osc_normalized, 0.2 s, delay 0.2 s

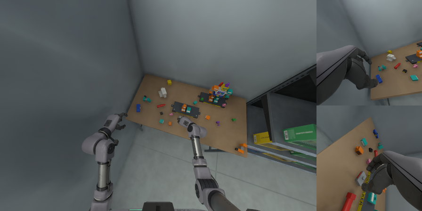R 467 -220 74, 46 -20 -87, 40 92 -1, 42, tips 15 18 124, 23 75 125, 5 75 126, -11 40 66, -27 38 60. L 403 215 330, 30 -29 -91, -94 7 -33, 31, tips 15 -14 125, 23 -78 126, 5 -44 74, -11 -40 66, -27 -38 60. Base. Head 0 66. Camera 219 0 980, 41 0 -91, 0 -100 0

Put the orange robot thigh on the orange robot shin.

[0.000, 0.000, 0.000, 0.000, 0.000, 0.000, 0.13, 0.000, 0.000, 0.000, 0.000, 0.000, 0.000, 0.000, 0.000, 0.000, 0.000, 0.000, 0.000, 0.000, 0.000, 0.000, 0.000, 0.000, 0.000, 0.000, 0.000, 0.000, 0.33, 0.000, 0.000, 0.000, 0.000, 0.000, 0.000, 0.000, 0.000, 0.000, 0.000, 0.000, 0.000, 0.000, 0.000, 0.000, -0.095, 0.003, 0.119, 0.000, 0.000]
